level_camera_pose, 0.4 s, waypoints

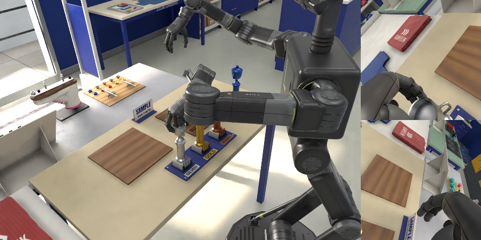R -43 551 1379, 0 100 0, -81 0 -59, 69, tips 15 5 124, 23 89 126, 7 88 126, -10 40 66, -21 39 60. L -46 709 967, -1 100 1, 88 0 47, 49, tips 15 -13 125, 24 -78 126, 6 -77 126, -10 -40 66, -22 -39 59. Base. Camera 926, -3 58 82, 100 6 0
R489638595500600500419500441069t500500500i500500500m500500500r500500500l500500500 L488677492499600501588500547049t500500500i500500500m500500500r500500500l500500500 B500500500

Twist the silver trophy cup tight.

R489638595499600500419500441069 L489678492499600500594501534033t501483497i499508498m500508497r500500497l501500497
